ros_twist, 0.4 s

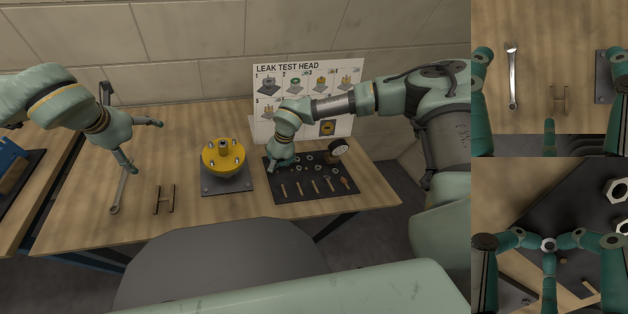R 479 -217 827, 0 0 -100, -94 -34 0, 20, tips 0 -19 132, 15 9 132, -15 9 132. L 478 215 1030, 48 0 -88, 43 -87 23, 142, tips 0 82 147, 71 -41 147, -71 -41 147. Base. Head -8 52. Camera 101 -10 1392, 61 -9 -79, -14 -99 0

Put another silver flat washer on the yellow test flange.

right_twist: {linear: {x: 0.000, y: -0.001, z: -0.002}, angular: {x: 0.00, y: 0.00, z: 0.00}}
right_gripper: {position: 0.002}
right_thumb: {thumb_x: 0.000, thumb_y: 0.002, thumb_z: -0.003}
right_index: {index_x: -0.005, index_y: -0.003, index_z: -0.004}
right_middle: {middle_x: 0.005, middle_y: -0.004, middle_z: -0.004}
left_twist: {linear: {x: 0.000, y: 0.000, z: 0.000}, angular: {x: 0.00, y: 0.00, z: 0.00}}
left_gripper: {position: 0.142}
left_thumb: {thumb_x: 0.000, thumb_y: 0.000, thumb_z: 0.000}
left_index: {index_x: 0.000, index_y: 0.000, index_z: 0.000}
left_middle: {middle_x: 0.000, middle_y: 0.000, middle_z: 0.000}
cmd_vel: {linear: {x: 0.000, y: 0.000}, angular: {z: 0.000}}
head: {pan: 0.00, tilt: 0.00}
